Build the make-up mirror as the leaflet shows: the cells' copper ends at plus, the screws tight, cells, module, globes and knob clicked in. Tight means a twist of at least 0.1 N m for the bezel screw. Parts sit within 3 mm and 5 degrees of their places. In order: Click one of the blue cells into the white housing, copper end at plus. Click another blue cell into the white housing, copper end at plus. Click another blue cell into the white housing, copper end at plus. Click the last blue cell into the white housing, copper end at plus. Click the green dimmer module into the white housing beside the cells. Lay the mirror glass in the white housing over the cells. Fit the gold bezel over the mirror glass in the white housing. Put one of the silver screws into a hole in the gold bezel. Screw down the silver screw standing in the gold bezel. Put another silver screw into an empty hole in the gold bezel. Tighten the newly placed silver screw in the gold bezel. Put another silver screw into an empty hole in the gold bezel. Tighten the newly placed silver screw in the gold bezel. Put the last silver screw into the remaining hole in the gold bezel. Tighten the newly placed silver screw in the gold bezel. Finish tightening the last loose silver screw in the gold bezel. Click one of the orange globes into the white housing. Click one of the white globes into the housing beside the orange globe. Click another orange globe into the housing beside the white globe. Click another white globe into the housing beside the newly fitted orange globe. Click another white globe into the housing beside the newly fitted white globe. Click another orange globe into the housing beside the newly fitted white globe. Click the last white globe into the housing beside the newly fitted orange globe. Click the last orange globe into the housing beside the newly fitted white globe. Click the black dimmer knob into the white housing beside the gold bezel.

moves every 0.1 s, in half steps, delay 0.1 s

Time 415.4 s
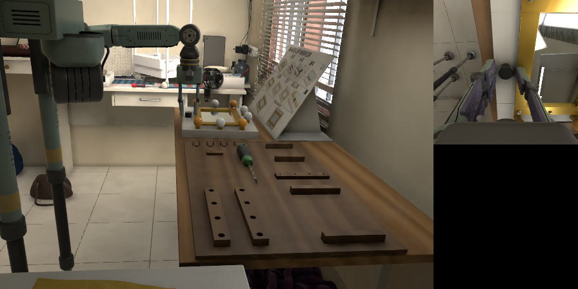C520 R479579558500600500600500507034e389525548

R476414499500500500540
R456412498500500502540
R442412497500500502540
R438420496498500500540
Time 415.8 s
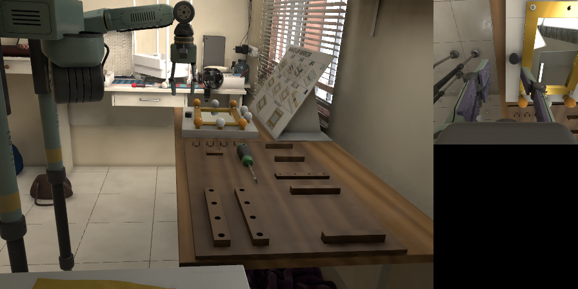C520 R473560557500600501600500507054e386517544

R446434496498500500540e466504485
R458450496500500502540e484528501
R478474500500500502540e497522506
R492492500500500502536e501510504
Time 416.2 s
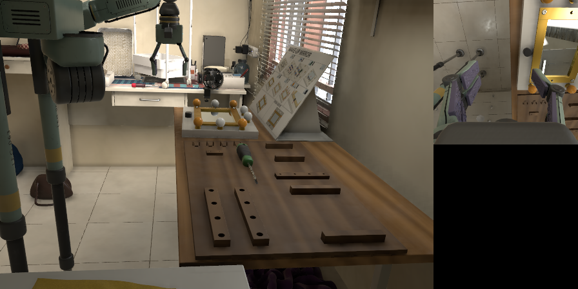C520 R462547557501600500600499507089e379517541

hold
hold
hold
hold
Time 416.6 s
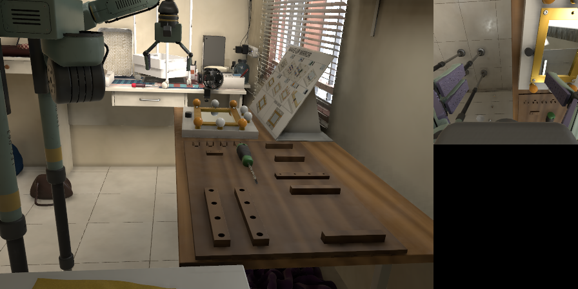C520 R462547557500600500600500507120e379518541

hold
hold
hold
hold
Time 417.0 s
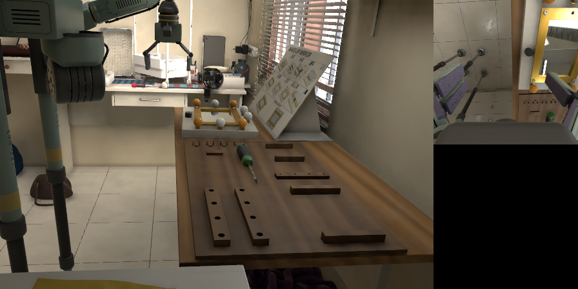C520 R462547557500600500600500507120e379518541

hold
hold
hold
hold
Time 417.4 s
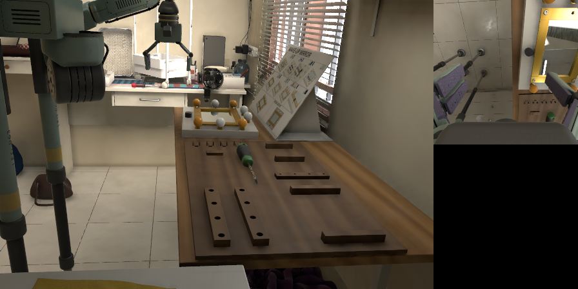C520 R462547557500600500600500507120e379518541

done
